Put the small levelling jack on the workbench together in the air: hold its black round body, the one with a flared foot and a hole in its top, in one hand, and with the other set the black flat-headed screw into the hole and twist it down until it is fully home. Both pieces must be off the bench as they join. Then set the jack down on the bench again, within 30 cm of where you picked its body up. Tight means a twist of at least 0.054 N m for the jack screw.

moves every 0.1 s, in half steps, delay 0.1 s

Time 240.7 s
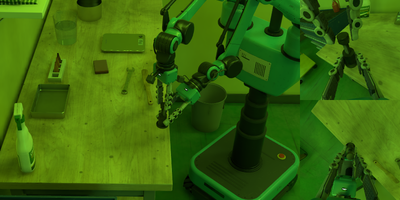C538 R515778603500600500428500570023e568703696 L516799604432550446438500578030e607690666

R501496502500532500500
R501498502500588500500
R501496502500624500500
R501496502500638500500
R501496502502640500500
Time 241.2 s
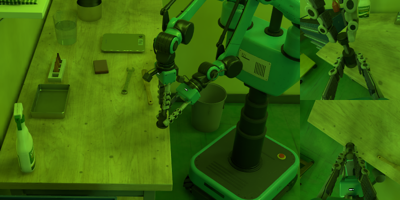C538 R515778603501600500490500599023e568703696 L516799604432550446438500578030e607690666

R501496502502640500500
R503496503502640500500
R503496503501640502500
R503496503502640500500
R501496502502640500500
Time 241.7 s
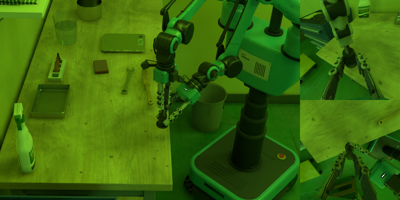C538 R515778603500600500574499567023e568703696 L516799604432550446438500578030e607690666

R501498502500640500500
R501498502500640500500
R501496504500640500500
R503496505500640500500
R503496503502640500500
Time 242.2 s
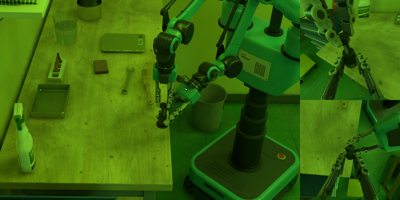C538 R515778603501600500595499470023e568702696 L516799604432550446438500578030e607690666

R503496503502640500500
R501498502502640500500
R501498502500640500500
R501496502500642500500
R501496502500642500500
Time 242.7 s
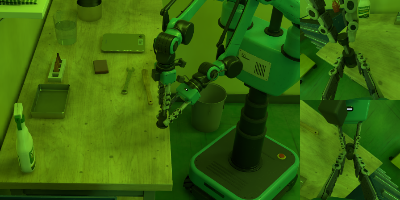C538 R515778603501600500522500402023e568703696 L516799604432550446438500578030e607690666

R503496503500640500500
R503496503502640500500
R503496503502640500500
R501496502502640500500
R501498502500640500500
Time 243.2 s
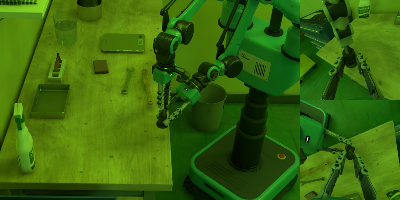C538 R515778603501600501427501432023e568703696 L516799604432550446438500578030e607690666

R501498502500640500500
R501496502500640500500
R503496503502632500500
R503496503502594500500
R503496503500550500500
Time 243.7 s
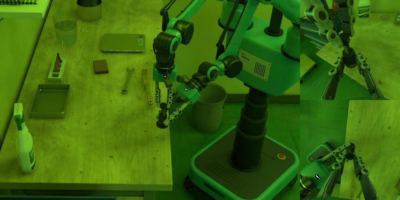C538 R515778603501600501403501522023e568703696 L516799604432550446438500578030e607690666

hold
hold
R501496502500500500500
R501496502500500500511
R501498502
R501498502500492500500
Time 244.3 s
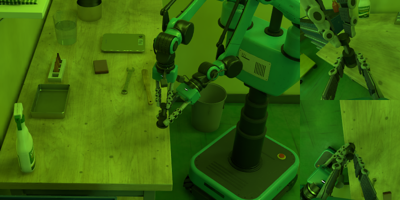C538 R515778603501600500404501529024e568703696 L516799604432550446438500578030e607690666

R501498502500452500500
R501496502500408500500
R501496502498374500500
R501496502498364500500
R501496502498360500500
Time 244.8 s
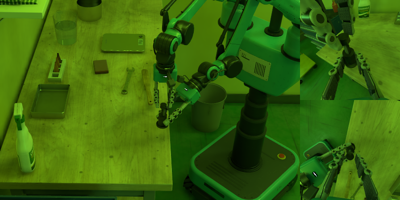C538 R515779603501600500403501477034e568703696 L516799604432550446438500578030e607690666

R501496502500360500500
R503496503500360500500
R503496503500360500500
R503496503498360500500
R501496502498360500500
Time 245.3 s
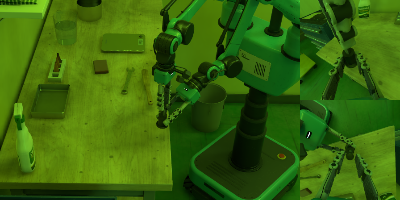C538 R515779603501600501471501404034e568703696 L516799604432550446438500578030e607690666

R501496502500360500500
R501496502500360500500
R501496502500360500500
R501496502500360500500
R501496502500360500500
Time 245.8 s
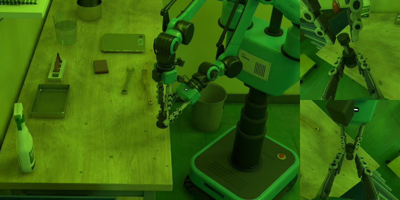C538 R515779603501600500575500434034e568703696 L516799604432550446438500578030e607690666

R501496502500360500500
R501498502498360500500
R501498502498360500500
R501496502498360500500
R501496502500360500500
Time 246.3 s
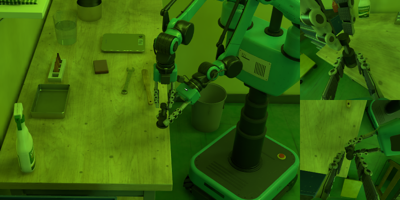C538 R515779603501600500595499531034e568703696 L516799604432550446438500578030e607690666

R503496503500360500500
R503496503500360500500
R503496503500360500500
R501496502498360500500
R501496502498360500500
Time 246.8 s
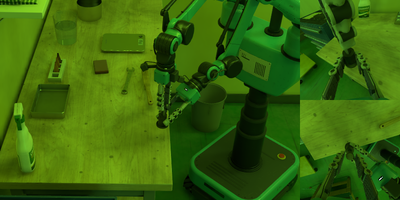C538 R515779603501600501521499598034e568703696 L516799604432550446438500578030e607690666

R501496502498360500500
R501496504500360500500
R501496502500366500486
R501496502500406500500
R501496502500458500500
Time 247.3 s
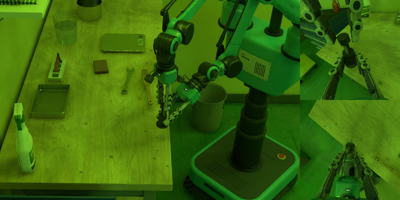C538 R515779603501600501430500572034e568703696 L516799604432550446438500578030e607690666

R501496502500532500500
R501496502500588500500
R501496502500626500500
R501498502500638500500
R501498502500640500500
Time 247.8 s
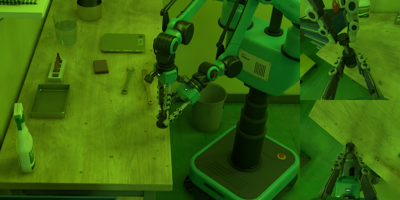C538 R515779603501600500469500595024e568703696 L516799604432550446438500578030e607690666

R503496503502640500500
R503496503502640500500
R503496503502640500500
R501496502502640500500
R501496502502640500500
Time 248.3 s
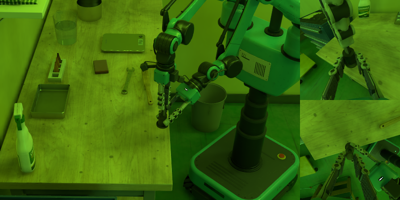C538 R515779603500600500567500575024e568703696 L516799604432550446438500578030e607690666

R501496502502640500500
R503498503500640500500
R503498503500640500500
R503496503500640500500
R501496502500640500500
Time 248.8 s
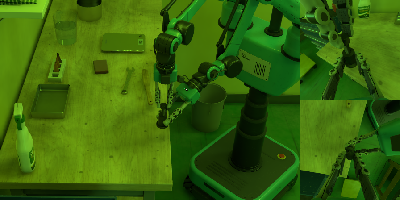C538 R515779603500600500598500480024e568703696 L516799604432550446438500578030e607690666

R501496502500640500500
R501498502500640500500
R501496502500640500500
R503496503502640500500
R503496503502640500500
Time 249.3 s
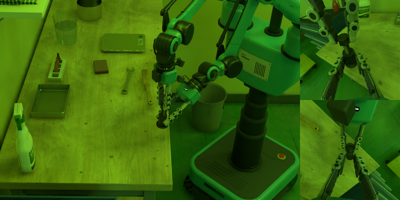C538 R515779603500600500532500405024e568703696 L516799604432550446438499578030e607690666

R503496503502640500500
R501496502500640500500
R501496502500640500500
R501496502500640500500
R503496503500642500500
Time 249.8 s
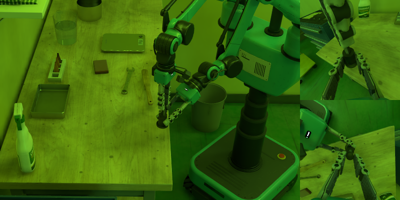C538 R515779603500600500427500432024e568703696 L516799604432550446438500578030e607690666

R503496503500642500500
R503496503500640500500
R501496502500632500500
R501496502500594500500
hold
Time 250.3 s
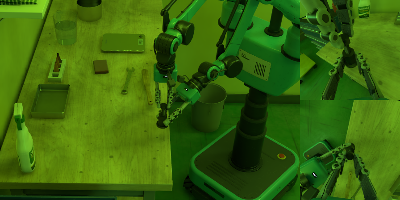C538 R515779603500600500403500522024e568703696 L516799604432550446438500578030e607690666

hold
hold
hold
R501496502500500500510
R501496502500492500500
R501496502500454500500
